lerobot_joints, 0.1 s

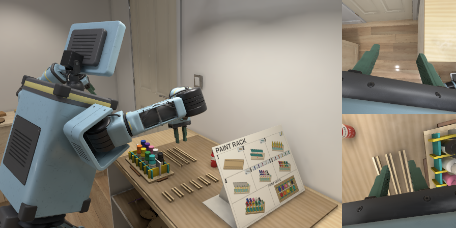R joints 136 37 -115 98 -78 86 -19, 508 -234 157, -5 -17 -98, -96 26 1, 36. L joints 108 86 -45 130 -91 94 13, 414 395 339, 57 0 -82, -41 -86 -29, 70. Torso joints 425. Base. Camera -354 -932 651, 71 63 -30, 66 -75 -1
{"right_j1.pos": 135.6, "right_j2.pos": 37.0, "right_j3.pos": -114.8, "right_j4.pos": 98.3, "right_j5.pos": -77.9, "right_j6.pos": 86.3, "right_j7.pos": -18.5, "right_grip.pos": 32, "left_j1.pos": 107.6, "left_j2.pos": 86.0, "left_j3.pos": -45.5, "left_j4.pos": 130.1, "left_j5.pos": -90.6, "left_j6.pos": 93.7, "left_j7.pos": 12.8, "left_grip.pos": 64, "t1.pos": 424.5, "forward.pos": 0.0, "left.pos": 0.0, "turn_left.pos": 0.0}

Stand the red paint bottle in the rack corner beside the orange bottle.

{"right_j1.pos": 133.6, "right_j2.pos": 41.0, "right_j3.pos": -114.0, "right_j4.pos": 91.1, "right_j5.pos": -78.6, "right_j6.pos": 84.9, "right_j7.pos": -28.6, "right_grip.pos": 32, "left_j1.pos": 107.6, "left_j2.pos": 85.9, "left_j3.pos": -45.5, "left_j4.pos": 130.1, "left_j5.pos": -90.6, "left_j6.pos": 93.8, "left_j7.pos": 12.8, "left_grip.pos": 64, "t1.pos": 424.5, "forward.pos": 0.0, "left.pos": 0.0, "turn_left.pos": 0.0}
